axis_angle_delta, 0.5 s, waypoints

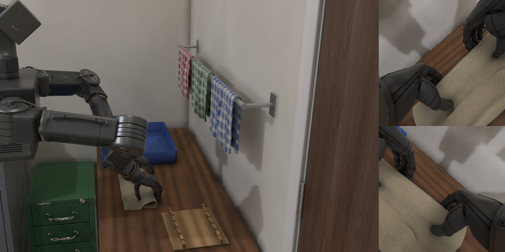R 466 -17 16, 6 12 -99, 100 5 7, 45, tips 13 11 105, 17 68 105, 3 69 105, -10 67 102, -23 68 92. L 467 114 16, 4 -12 -99, -98 19 -6, 46, tips 13 -11 105, 18 -69 105, 3 -70 105, -11 -67 102, -23 -68 92. Base. Camera 205 -1436 781, 26 91 -33, 96 -27 2

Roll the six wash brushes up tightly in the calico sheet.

right position: -0.2 0.0 0.0; rotation: -0.44 -0.90 0.02 0.9; gripper: 2.2; thumb: 0.1 1.6 -0.3; index: 0.0 -1.0 -0.1; middle: 0.0 -0.7 -0.1; ring: 0.0 -0.6 0.0; little: 0.0 -0.6 0.0
left position: -0.2 0.0 -0.1; rotation: 0.12 -0.99 0.03 0.9; gripper: 1.4; thumb: 0.0 -1.5 -0.2; index: 0.0 1.0 -0.1; middle: 0.0 0.9 -0.1; ring: 0.0 0.7 0.0; little: 0.0 0.7 0.0
